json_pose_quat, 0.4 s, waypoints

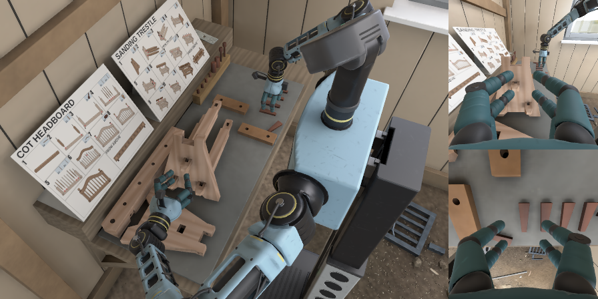R 325 -456 81, 1 -1 -100, 0 -100 1, 56, tips 19 -36 131, 19 36 131, -19 36 131, -19 -35 130. L 406 130 279, 16 -98 -11, -99 -16 1, 29, tips 19 23 131, 19 -23 131, -19 -23 131, -19 23 131. Base. Camera 37 609 1201, 26 -55 -80, -91 -42 0
{"right": {"position": [0.325, -0.456, 0.081], "rotation": [0.003, 1.000, -0.001, 0.007], "gripper": 0.056, "thumb": [0.019, -0.036, 0.131], "index": [0.019, 0.036, 0.131], "middle": [-0.019, 0.036, 0.131], "ring": [-0.019, -0.035, 0.130]}, "left": {"position": [0.406, 0.130, 0.279], "rotation": [0.436, 0.567, -0.481, 0.507], "gripper": 0.029, "thumb": [0.019, 0.023, 0.131], "index": [0.019, -0.023, 0.131], "middle": [-0.019, -0.023, 0.131], "ring": [-0.019, 0.023, 0.131]}, "base": [0.000, 0.000, 0.000]}

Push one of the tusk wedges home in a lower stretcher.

{"right": {"position": [0.311, -0.459, 0.074], "rotation": [-0.001, 1.000, -0.003, 0.003], "thumb": [0.019, -0.035, 0.130], "index": [0.019, 0.037, 0.131], "middle": [-0.019, 0.037, 0.131], "ring": [-0.019, -0.036, 0.131]}, "left": {"gripper": 0.030}}
